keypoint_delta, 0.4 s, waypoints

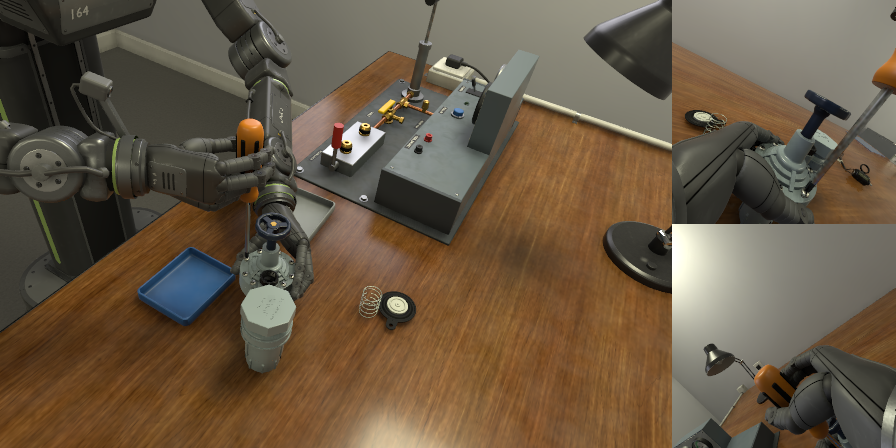R -52 319 464, 70 10 71, 71 -5 -70, 22, tips 13 22 105, 20 57 105, 5 57 105, -8 34 55, -18 33 50. L -33 496 429, -39 31 -87, -91 0 42, 72, tips 12 2 104, 17 -87 105, 3 -78 106, -11 -77 103, -23 -77 90. Camera 566, 8 67 74, 99 -12 0

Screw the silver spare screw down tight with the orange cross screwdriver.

R513500482461502521464502539t500500500i500500501m500500500r500500500l500500500 L500501500514500494487501507t499480501i499509502m500514498r501501500l500500500
